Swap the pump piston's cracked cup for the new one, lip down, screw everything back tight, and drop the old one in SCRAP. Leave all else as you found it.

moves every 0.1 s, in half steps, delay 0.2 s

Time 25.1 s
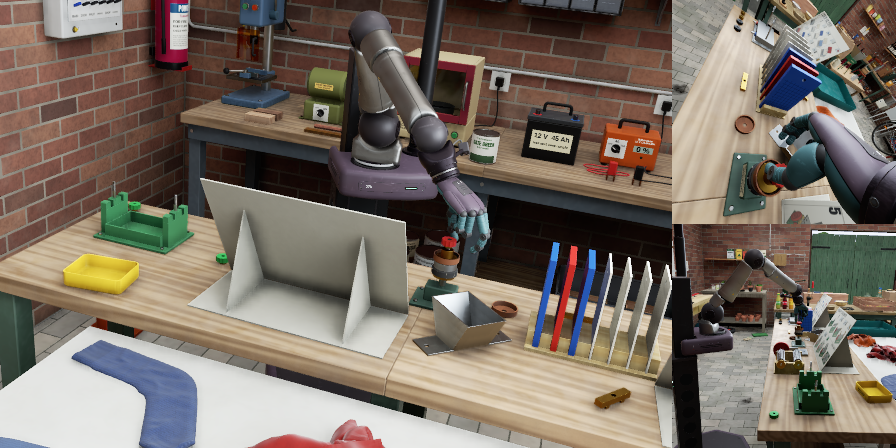C522 R580645606500600501572500431046t525519624i524580626m506580625r490540566l478539559e524553693

R474498529t488501500
R481498540t492504500
R488498530t497506500
hold
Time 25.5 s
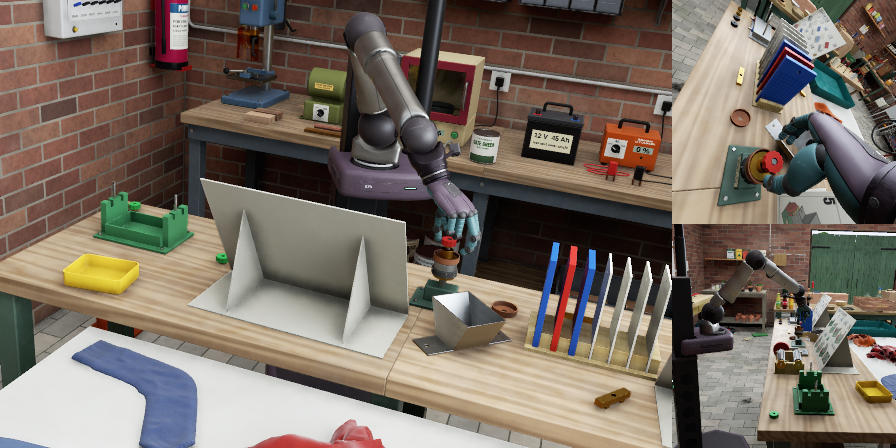C522 R575646605500600501572500431059t518507624i524580626m506580625r490540566l478539559e522553693

Rt501504500
hold
hold
hold
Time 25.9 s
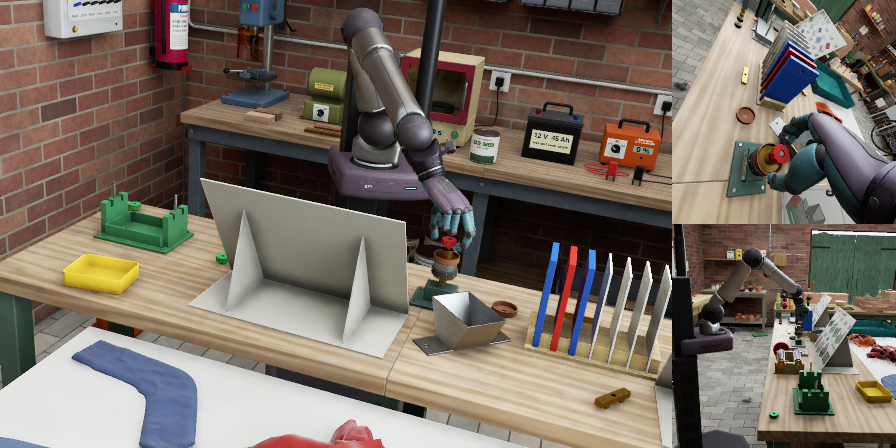C522 R574646608500600500572500431053t515512624i524580626m506580625r490540566l478539559e521552696

hold
R501498503
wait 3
R506498495
R512498489
R518500483
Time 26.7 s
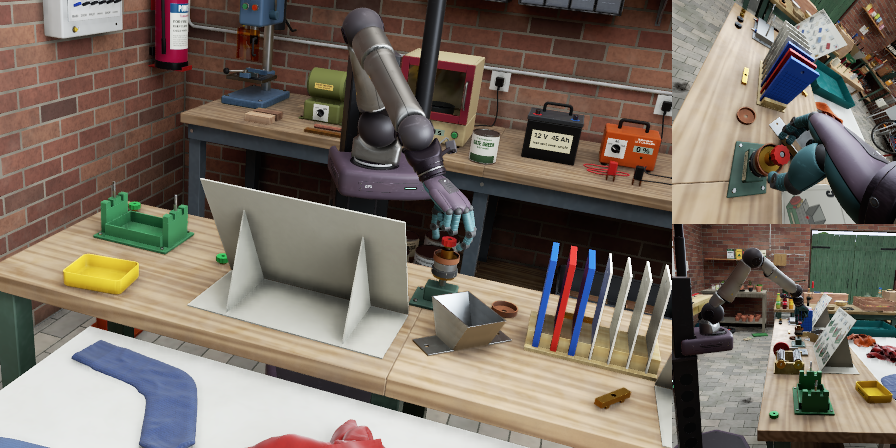C522 R574646608500600501572500431052t515513624i524580626m506580625r490540566l478539559e521552696

R519500481
R508498475
R499498470t500502500
R501498465
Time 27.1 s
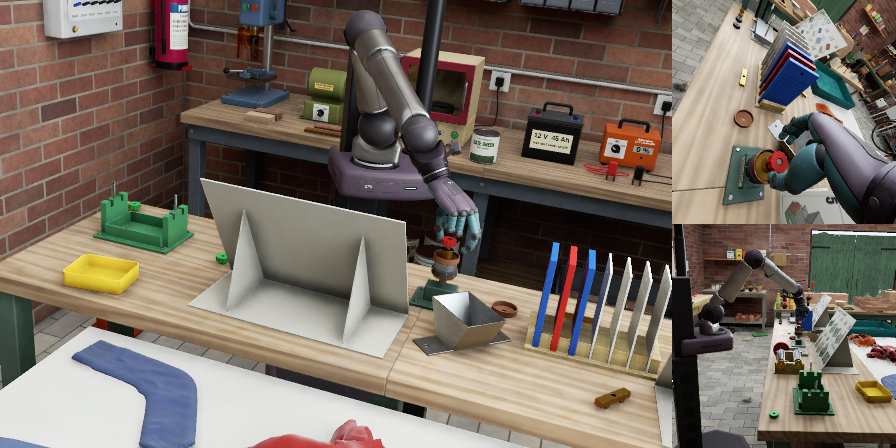C522 R577646605500600501572500431054t515512624i524580626m506580625r490540566l478539559e523553693

R512498464t499508500
R527498475t499510500
R537498489t501512500
R539496508t504511500
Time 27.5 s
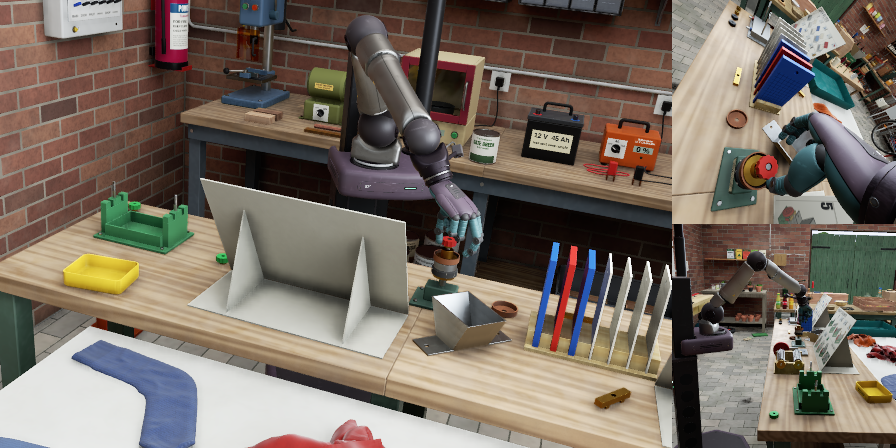C522 R577646600500600501572500431059t513506624i524580626m506580625r490540566l478539559e524556689

R536498524t507509500
R526498538t509504500
R509500545t509498501
R487500540t506493501
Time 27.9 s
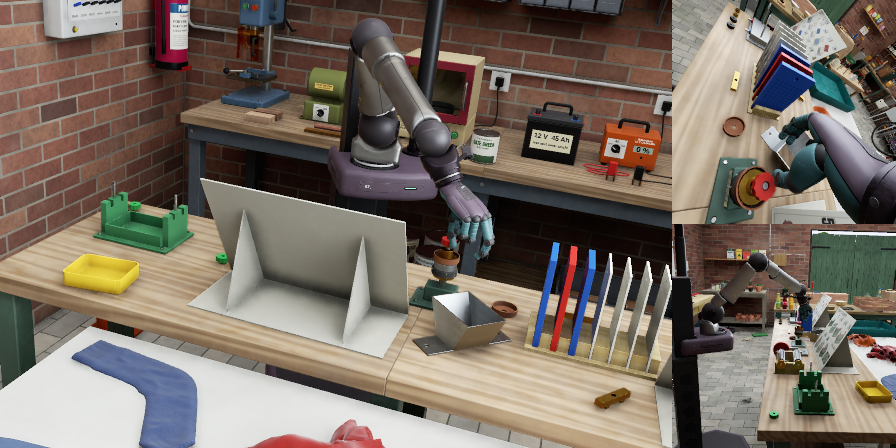C522 R583645599500600500573500431045t510521624i524580626m506580625r490540566l478539559e527556688

R478500531t502492501
R491500529t499492501
R508500528t497492500
R498498525t496494500
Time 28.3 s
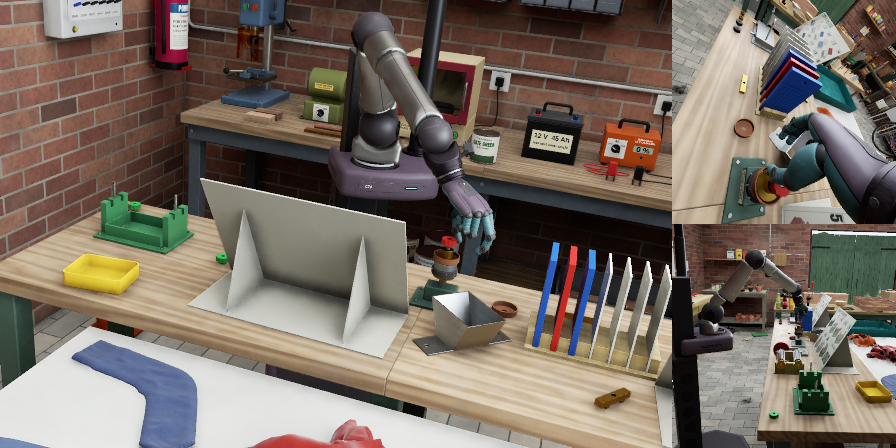C522 R583646605500600500572500431046t520519624i524580626m506580625r490540566l478539559e526553692

R476498517t497498500
R448498505t497501500
R440498496
R454498492
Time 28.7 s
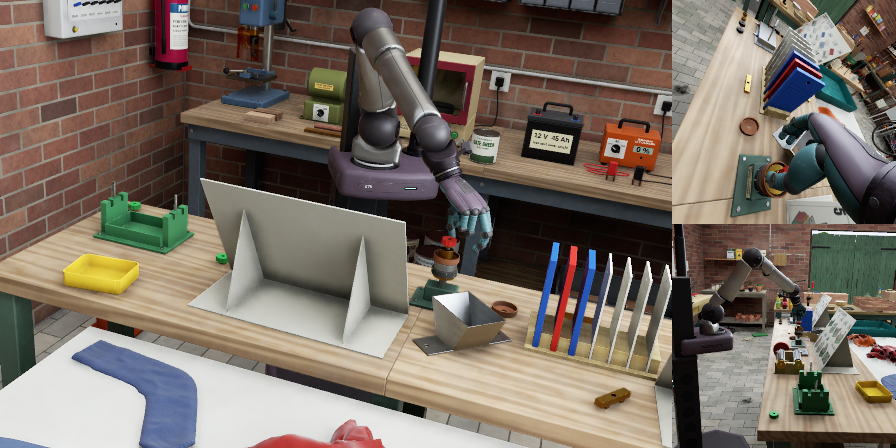C522 R582646609500600500572500431053t517512625i524580626m506580625r490540566l478539559e525551695

hold
hold
hold
hold
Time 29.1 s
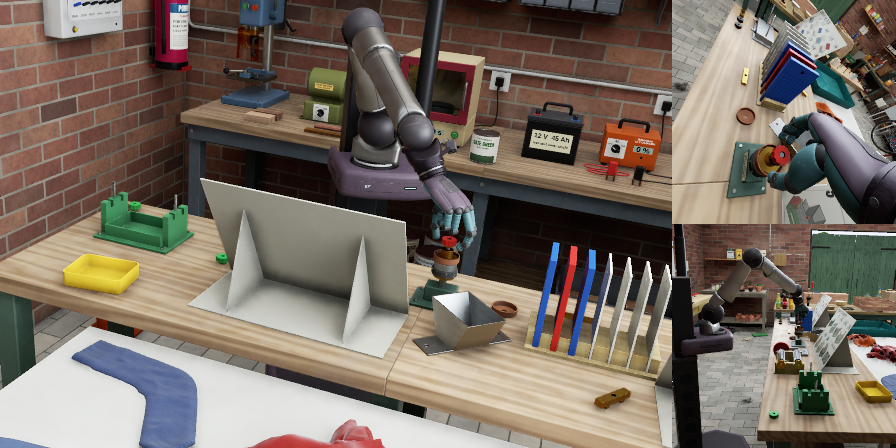C522 R574646608500600500572500431052t515513625i524580626m506580625r490540566l478539559e521552696

Rt500512500i500488500m500488500
hold
Rt500512500i500487500m500488500
Rt500511500i500488500m500488500
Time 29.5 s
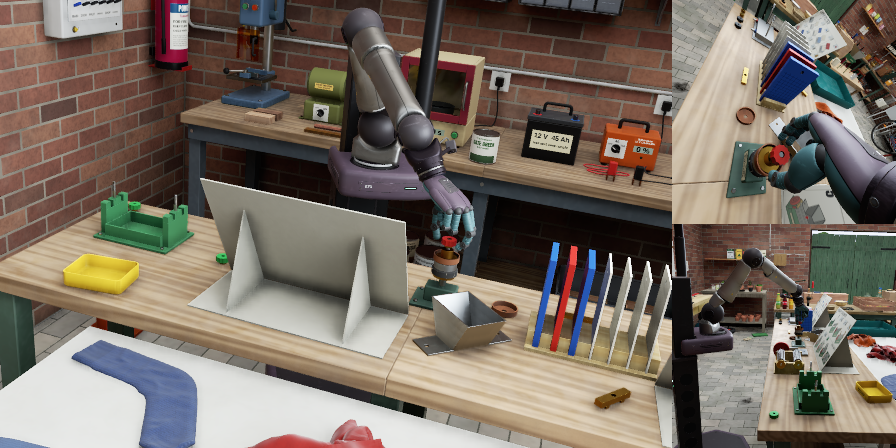C522 R574646608500600501572500431042t515518625i524575626m506575625r490540566l478539559e521552696

Rt500510500i500494500m500495500
Rt500500499i499498499m500499499
R499500504t501507497i499496498m500498498r500500499
Rt501513495i498493497m500494497r500500497l501501498
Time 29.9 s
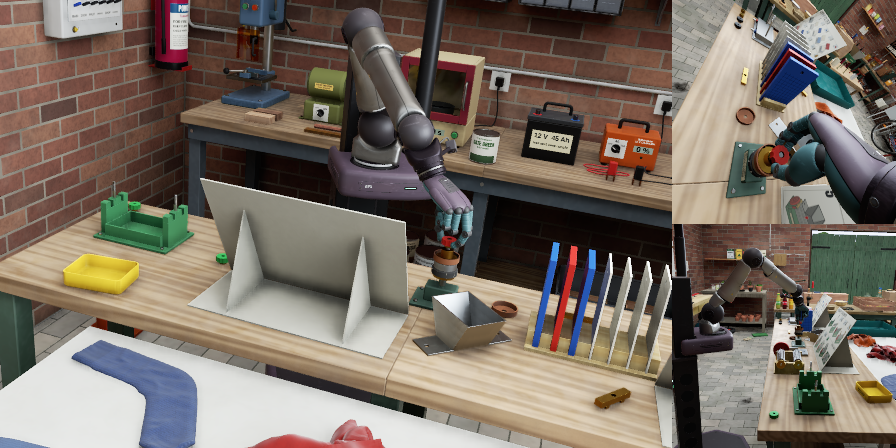C522 R574645608500600500572500431024t515526626i525565626m506565626r490540566l478539559e521552696

Rt502518495i499490497m500492497l501501497
Rr500500497
R499494502m500492497r500500497l501500498
R499490502t501516496r500500497l501500498
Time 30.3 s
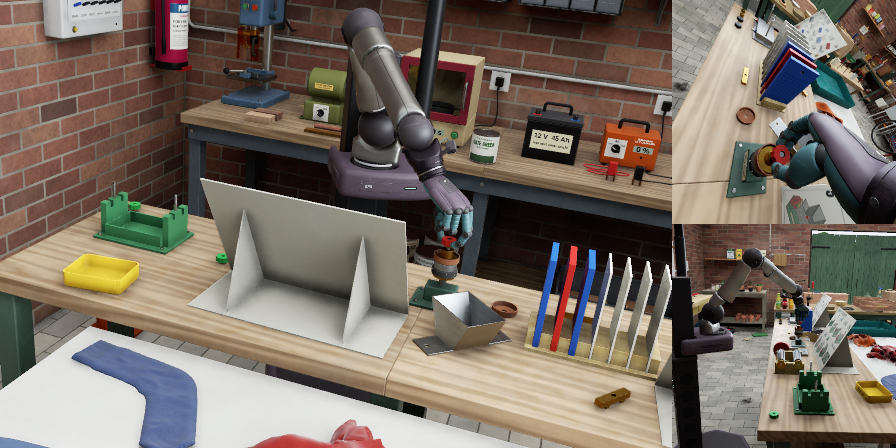C522 R574646608500600501572500431023t515527624i524565625m506566625r490540563l479540557e521552696

R499488502r500500497l500500498
hold
Rr500501497l500500498
hold
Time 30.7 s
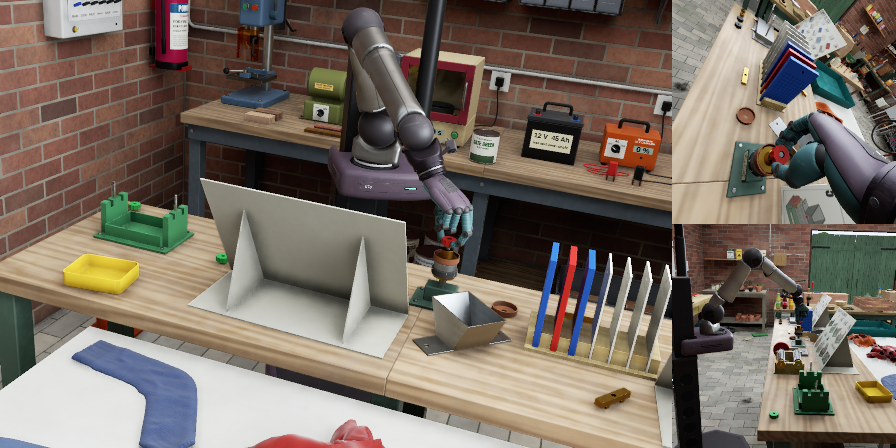C522 R574645608500600501572500431023t515527624i525565625m506566625r490540560l479540555e521551696

Rr500501498l500501498
hold
Rr500501499l500501499
R499494502
R499498502500494500500
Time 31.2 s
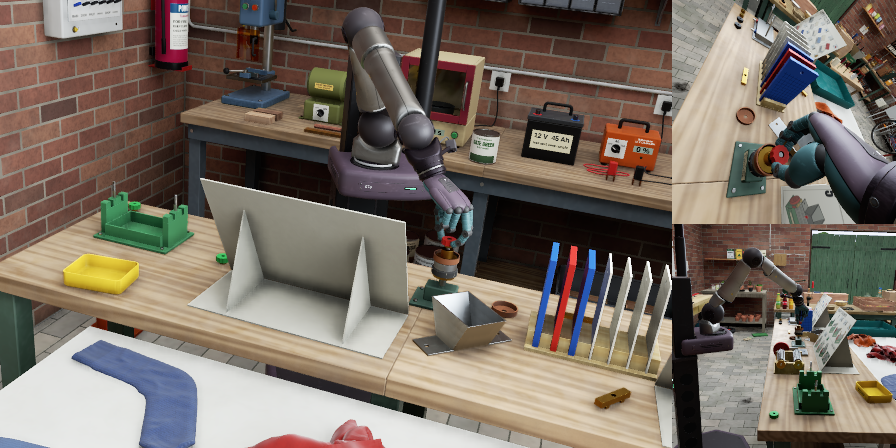C522 R574645608500600501572500431023t515527624i525565625m506565625r490541557l478541552e521551696

R499500502500462500500r499501499l500501499
R499498502500426500500
R499498502500400500500
R499496502501390498500
R499496502501386498500
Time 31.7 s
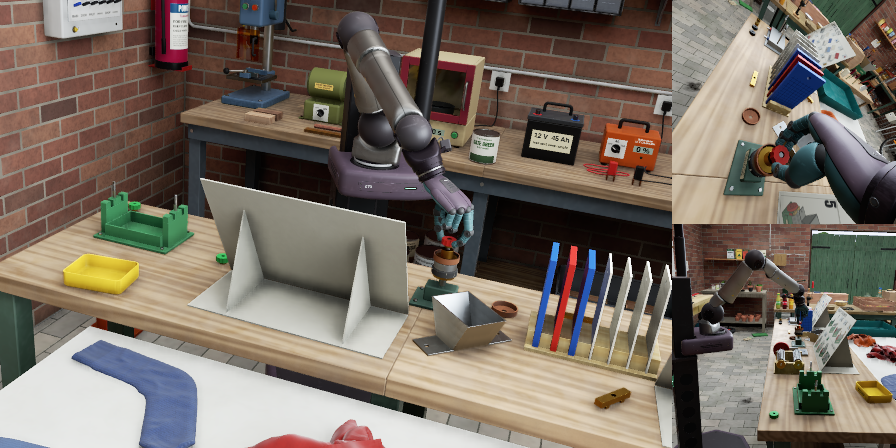C522 R574645608500600501584501445023t515527624i525564625m506565625r490542556l478542551e516555692

R499500504501386498500
R499502504500386500500
R499502504500392500500
R499498504500422500500
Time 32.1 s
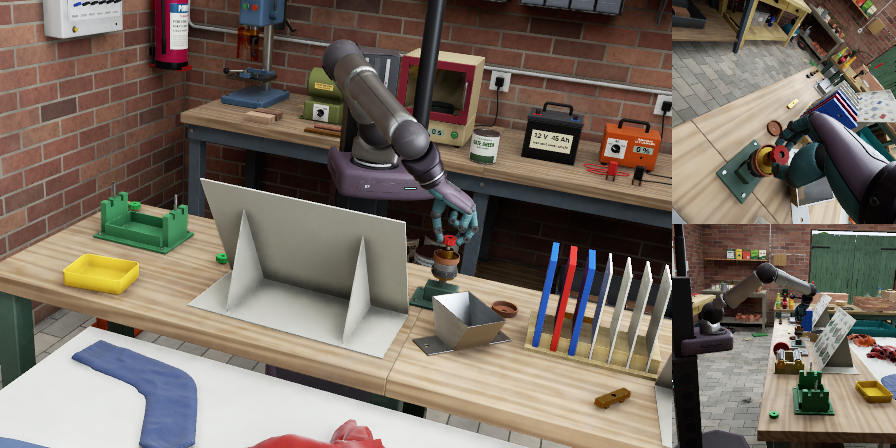C522 R575645608500600500600500508023t515527624i525564625m506565625r490542556l478542551e511571679

R499496504
R499494504
hold
hold
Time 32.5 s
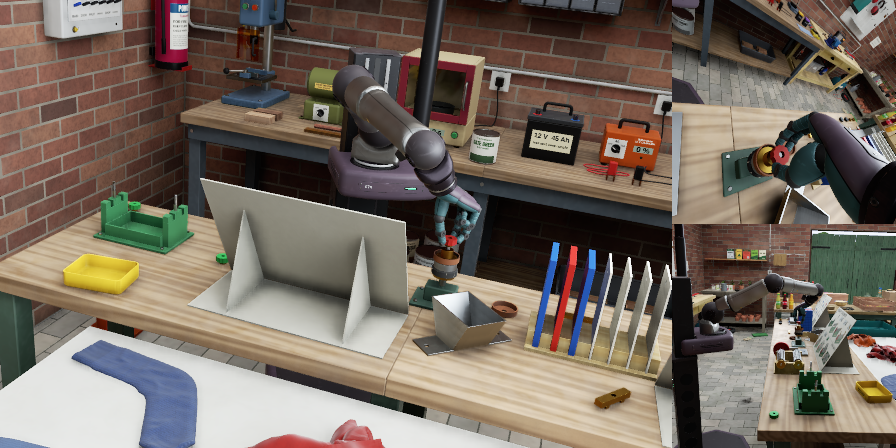C522 R574645608501600500584500554023t515527624i525564625m506565625r490542556l478542551e518581670

hold
R499476502
R499454502
R499442502500510500500
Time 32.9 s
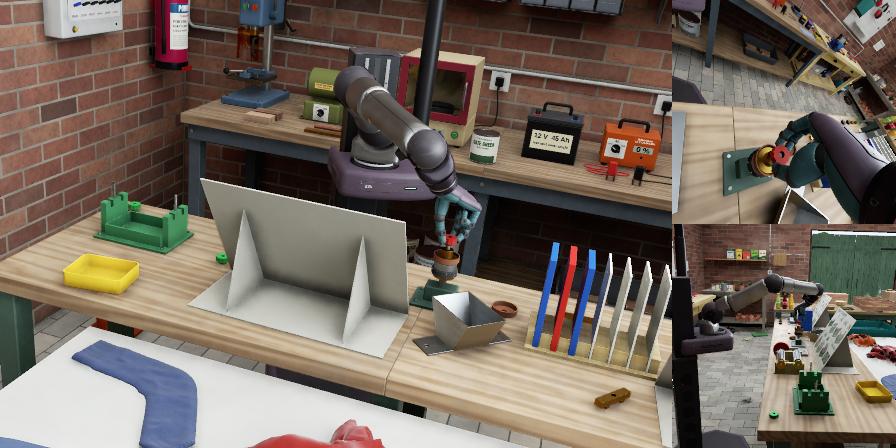C522 R574644608500600500583500555023t515527624i525564625m506565625r490542556l478542551e519582670

R499448502500520500500t503517495r500501500
R497458501500532500500
R497468503500540500500
R495478503500546500500
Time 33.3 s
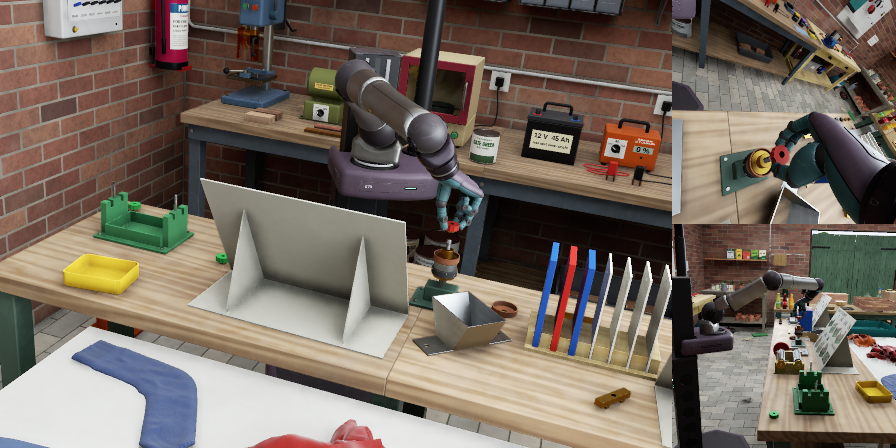C522 R574636608500600500587500549023t515527624i525564625m506565625r490542556l478542551e519578672

R492486504500548500500
R489496503500548500500
R484502503500548500500
R480510504500548500500
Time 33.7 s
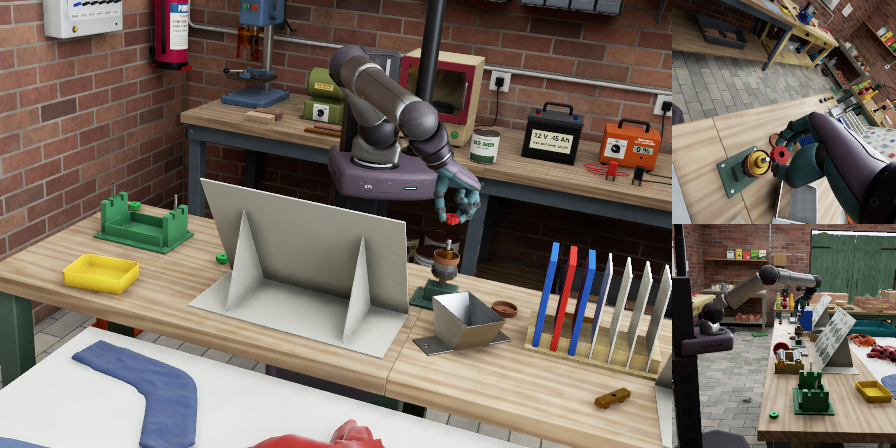C522 R574632608500600500597500525023t515527624i525565625m506565625r490543556l478542551e515571677

R478512503500548500500
R478514503500548500500
R480514504498548499500
R480514504498548499500
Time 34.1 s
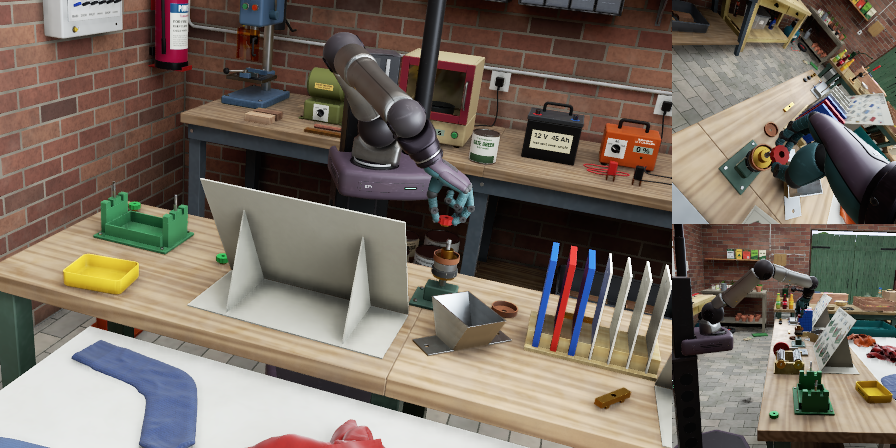C522 R571634608500600501600500497023t515527624i525565625m506565625r490543556l478542551e511565685

R480514504498548499500
R480514504500546500500
R480516504500546500500
R482516505500548500500
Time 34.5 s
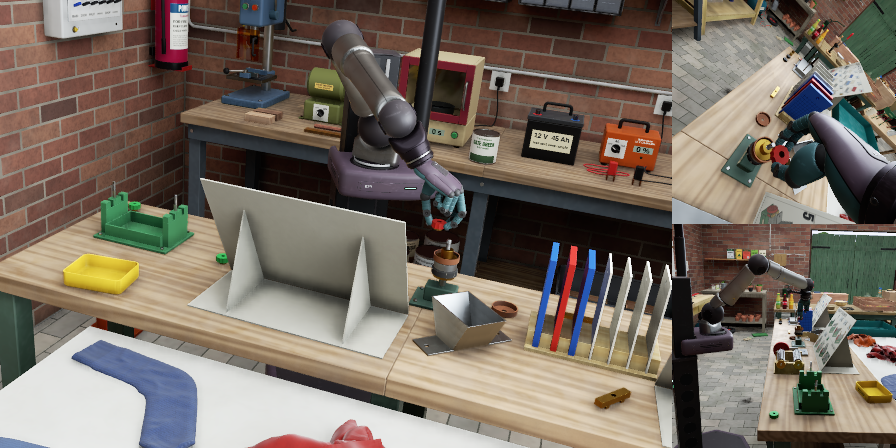C522 R567637608500600500595500469023t515527624i525565625m506565625r490543556l478542551e509559692

R482518503498548499500
R480522504500548500500
R478526503500548500500
R478532503500548500500
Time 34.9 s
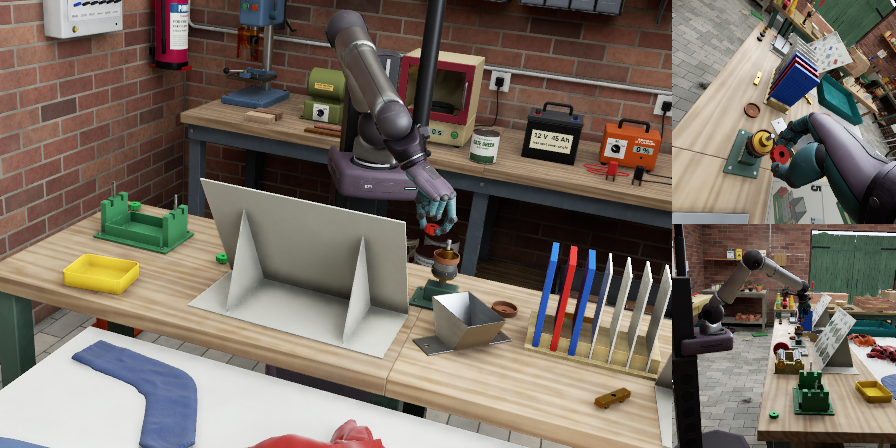C522 R564640609500600500582500443023t515527624i525565625m506565625r490543556l478542551e512554697

R478536503500548500500
R480540504500548500500
R480540504500546500500
R482542503500546500500
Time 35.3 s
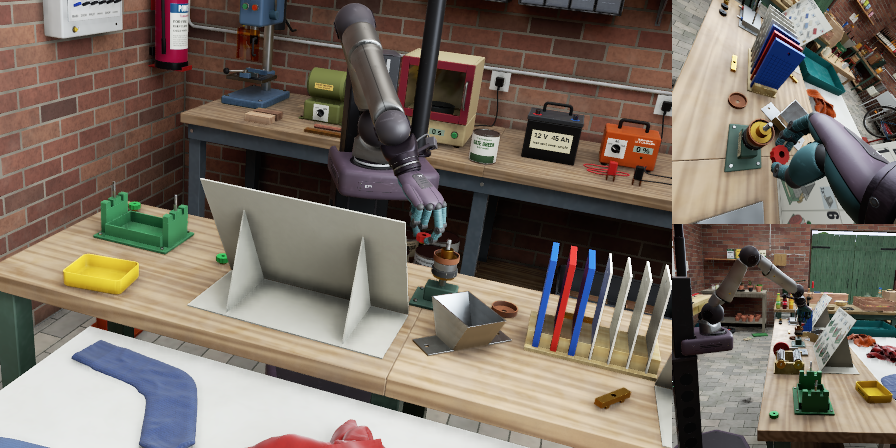C522 R560646609501600501563500422023t515527624i525565625m506565625r490543556l478542551e516550701

R482542503500548500500
R482544505500548500500
R482542505500548500500
R480540504500548500500
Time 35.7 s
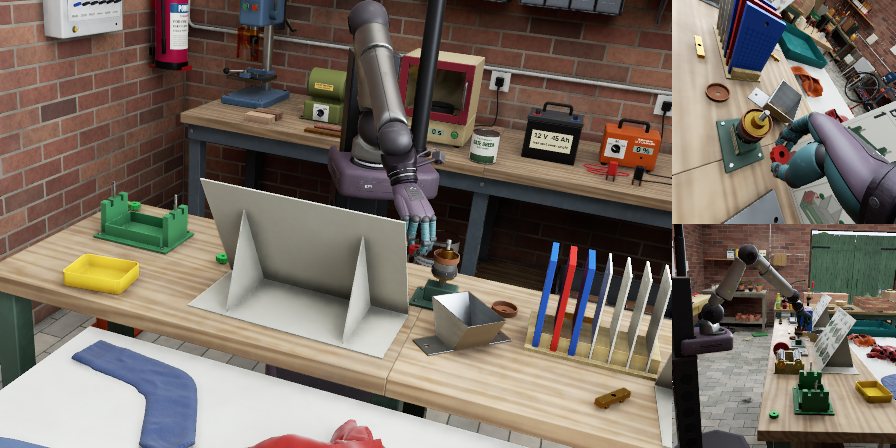C522 R557653609501600501539501408023t515527624i525565625m506565625r490543556l478542551e524548701

R482542503500548500500
R480542502500548500500
R482542503500548500500
R480542502499548502500
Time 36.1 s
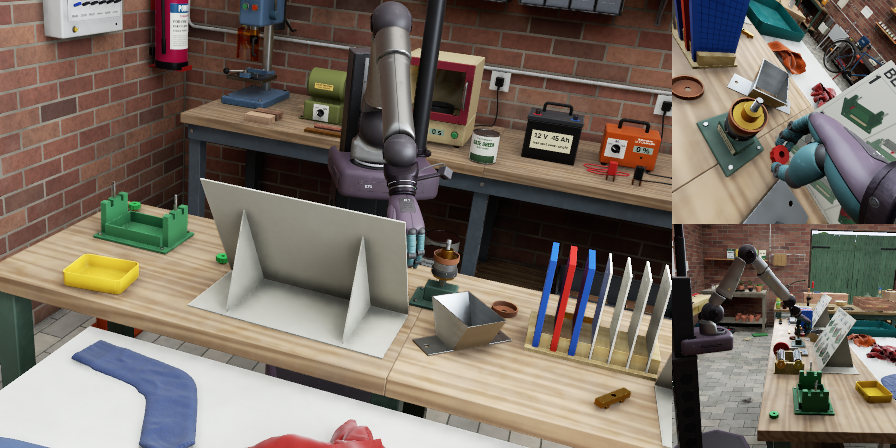C522 R554661610502600501512501401023t515527624i525565625m506565625r490543556l478542551e538547699

R482542503499548502500
R487542502499548502500
R491542501500544500500
R496540501500534500500
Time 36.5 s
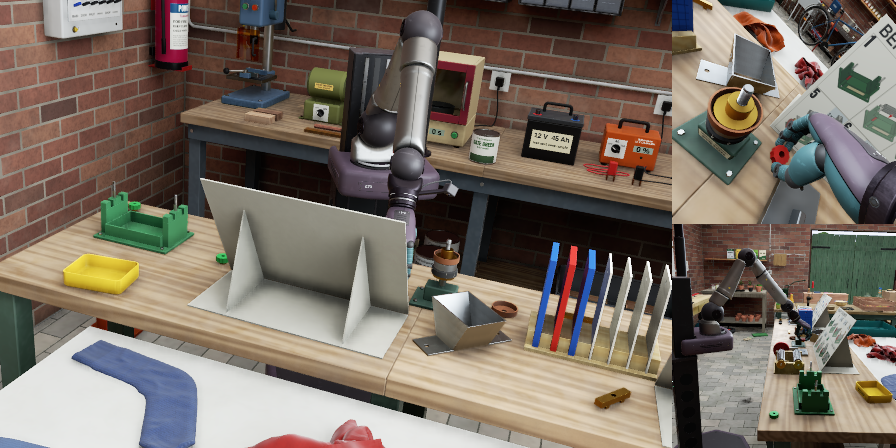C522 R551669610502600501483501401023t515527624i525565625m506565625r490543556l478542551e556550696

R497538501500522500500
R497536501
R497532503
R497522503
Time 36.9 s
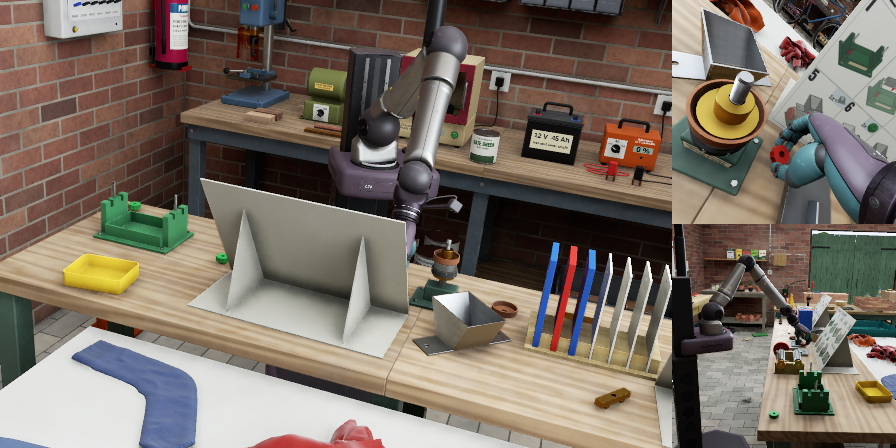C522 R551676610503600500465501406023t515527624i525565625m506565625r490543556l478542551e571557693

hold
R499502502
hold
hold
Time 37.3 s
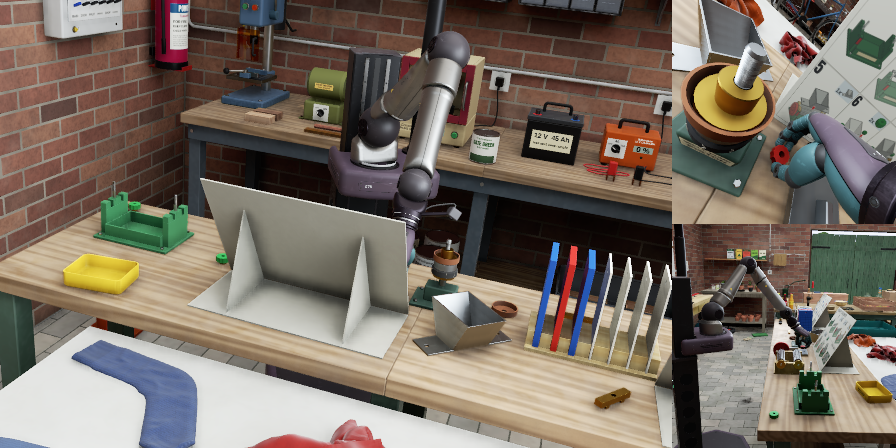C522 R551679610503600500464501407023t515527624i525565625m506565625r490543556l478542551e573560691

Rt500508498i499495499m500496499
R497500501t499500500i500499500m500499500
Rt500498500i500502500m500502500
Rt500496500i500504500m500504500
Rt501491500i500512500m500511500r500499502l500499501
Ri499511500m500510500r500498504l500500503
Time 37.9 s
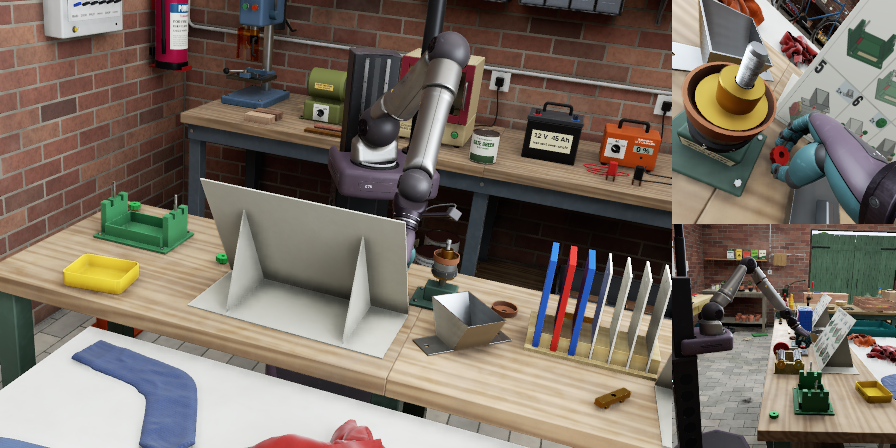C522 R551680610503600500464501407026t515525625i525565626m506566625r490543556l478542551e573560691

Rt500495500i499507500m500507500r500499503l500499503
Rm500502500r500499506l501498506
hold
Rr500499505l500500503
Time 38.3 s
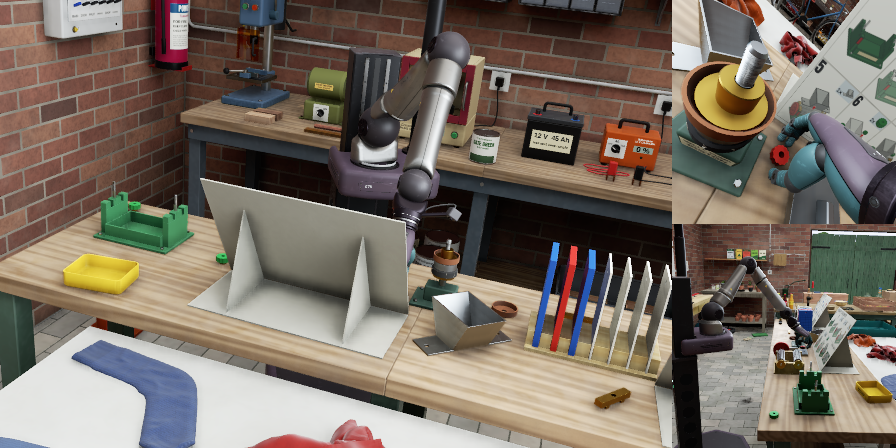C522 R551680610503600500464501407044t515517625i524577626m506576625r490541559l478541553e573560691

R497494501l500500502
R497484501r500500502
R497474501r500500501
R499464502l501500501
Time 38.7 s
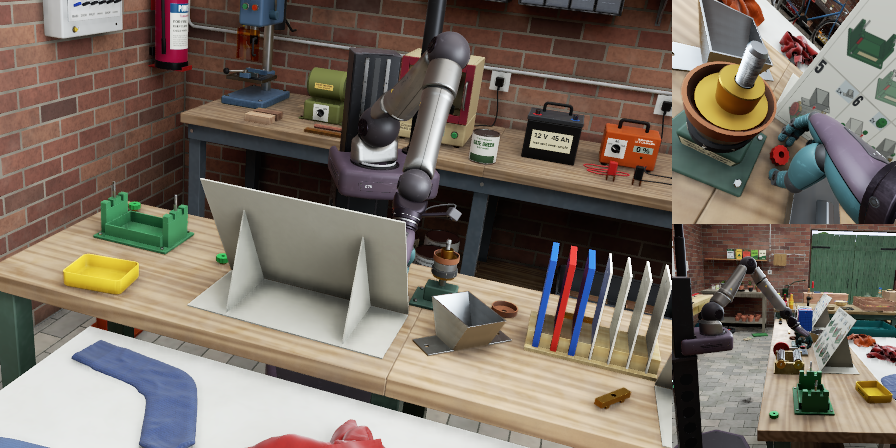C522 R551679610503600500464501407044t515517624i524577626m506577625r490540565l478540558e573560691

R501454503497504497500
R503442503494510494500
R506432502489518488500
R510428503486524483500
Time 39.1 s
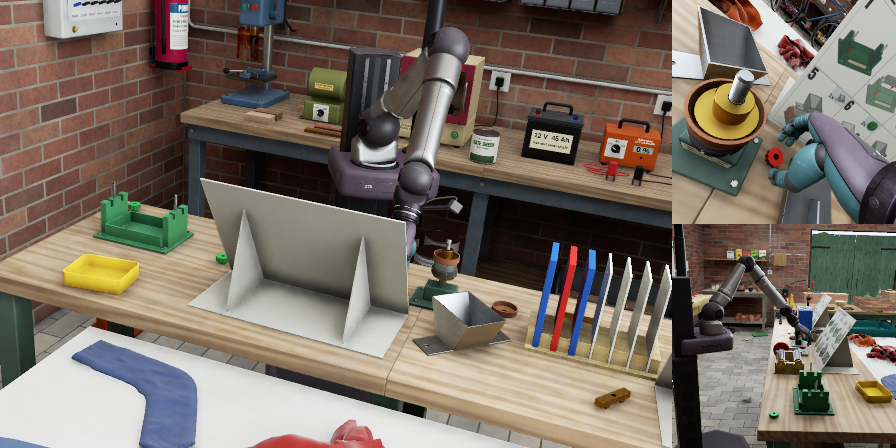C522 R551674610503600500464501407044t515517624i524577626m506577625r490540566l479539559e573557694

R511432504485528482500
R511438504486528483500
R508454502490522486500
hold
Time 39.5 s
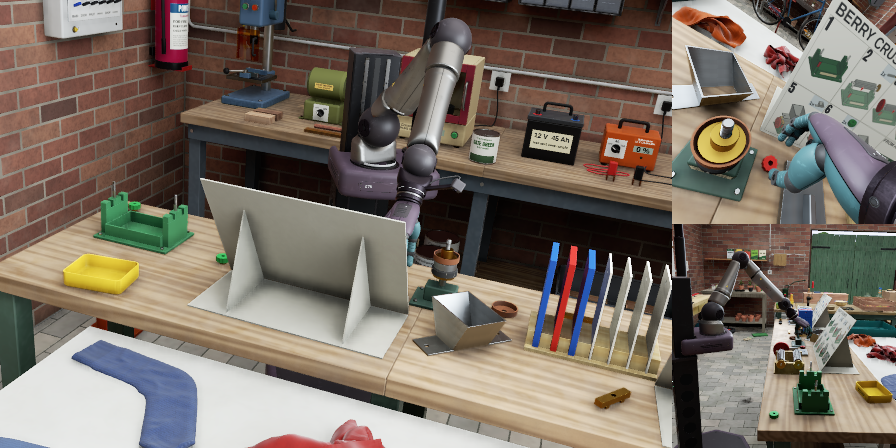C522 R553663610511599492452498412044t515517624i524577626m506577625r490540566l479539559e575553702

hold
hold
R499498502
hold
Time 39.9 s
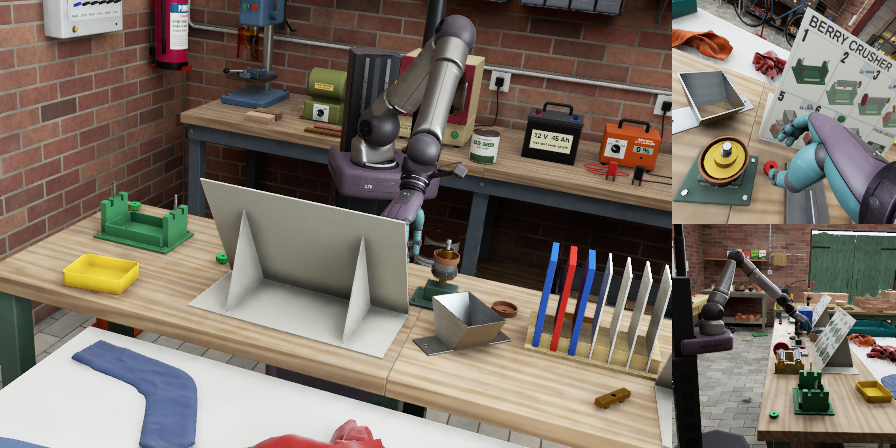C522 R554657609515598486444497417044t515517624i524577626m506577625r490540566l479539559e578552707

hold
Rt500497501i499504501m500495498
Rt500488501i497514501m499480487
Rt500478500i495523500m499472471
Rt500475498i494524497m500473458
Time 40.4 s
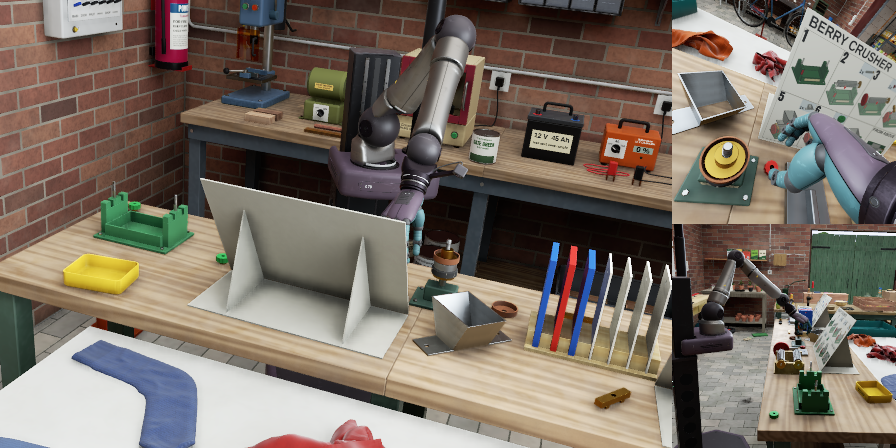C522 R554657610515598486444497417045t515517625i524577626m506576625r490540566l479539559e578552707

Rt500481498i494516497m501486464
Rm501495481
Rm501498493
Rm500500496
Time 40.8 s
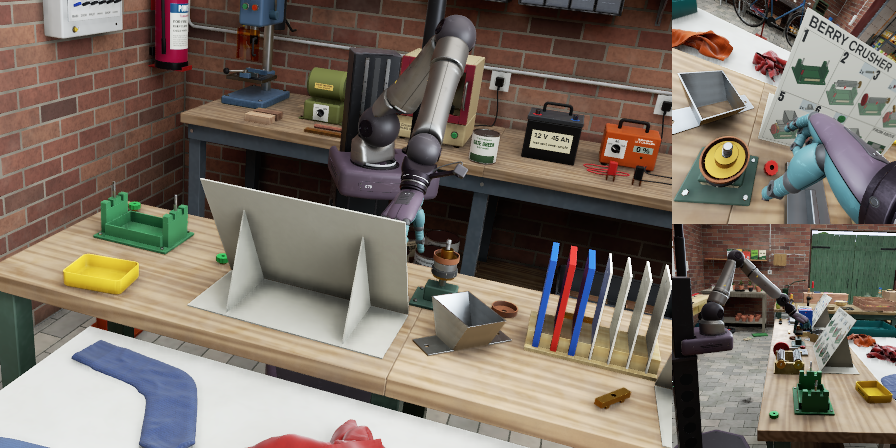C522 R554657610515598486444497417068t515491624i517603624m506544583r490540566l479539559e578552707

hold
Rt500502501i500497501
R499488502497504497500t500516502i500483502
R501472504494512492500t500508502i500491502
